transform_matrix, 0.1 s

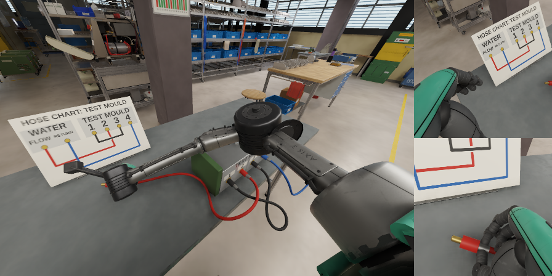R 495 150 868, 11 48 -87, 95 -31 -5, 1, tips 18 35 106, 19 56 108, 7 45 63, -10 43 56, -22 42 51. L 359 422 1127, 4 -39 -92, -100 -10 0, 96, tips 15 12 123, 21 -106 124, 4 -106 126, -13 -106 122, -28 -105 102. Base. Camera 138 -31 1312, 73 -29 -62, -34 -94 4
right matrix: 0.294 0.949 0.113 0.495 0.821 -0.312 0.478 0.150 0.489 -0.048 -0.871 0.868; gripper: 0.001; thumb: 0.018 0.035 0.106; index: 0.019 0.056 0.108; middle: 0.007 0.045 0.063; ring: -0.010 0.043 0.056; little: -0.022 0.042 0.051
left matrix: 0.088 -0.995 0.042 0.359 -0.917 -0.098 -0.386 0.422 0.388 -0.005 -0.922 1.127; gripper: 0.096; thumb: 0.015 0.012 0.123; index: 0.021 -0.106 0.124; middle: 0.004 -0.106 0.126; ring: -0.013 -0.106 0.122; little: -0.028 -0.105 0.102
base: 0.000 0.000 0.000

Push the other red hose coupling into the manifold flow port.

right matrix: 0.305 0.945 0.121 0.511 0.756 -0.318 0.572 0.119 0.579 -0.083 -0.811 0.904; gripper: 0.000; thumb: 0.019 0.051 0.097; index: 0.022 0.040 0.098; middle: 0.007 0.044 0.063; little: -0.022 0.041 0.052
left matrix: 0.088 -0.995 0.042 0.359 -0.918 -0.098 -0.385 0.422 0.387 -0.005 -0.922 1.128; index: 0.021 -0.106 0.125; middle: 0.004 -0.106 0.125; ring: -0.013 -0.106 0.121
